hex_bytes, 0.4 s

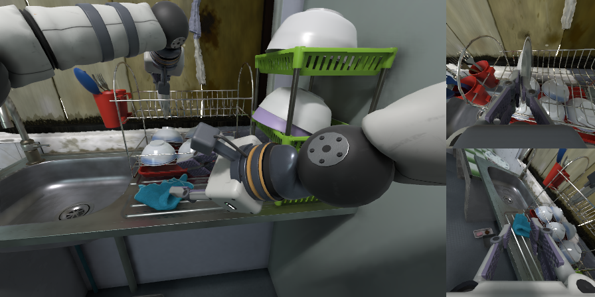R -63 173 274, -71 42 57, 32 -53 78, 36. L -178 35 574, -37 45 82, 93 16 33, 2. Camera 335, 0 39 92, 100 0 0

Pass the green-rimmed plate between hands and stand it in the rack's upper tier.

800800800800800800B337FE804805800800800AE4
